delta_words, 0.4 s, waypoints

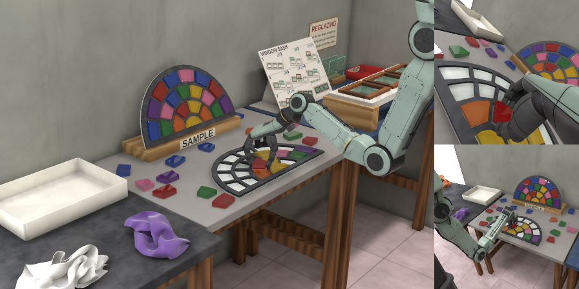R 158 888 1978, -5 100 1, -94 -5 33, 42, tips 20 24 149, 31 85 150, 8 86 150, -14 51 67. Base. Camera 927, 0 39 92, 100 -1 0

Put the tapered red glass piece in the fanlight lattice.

R right 4 down 4 tipnear 1 tipright 2 close 15t501514497i499493498m500494498r500500500 B499500500
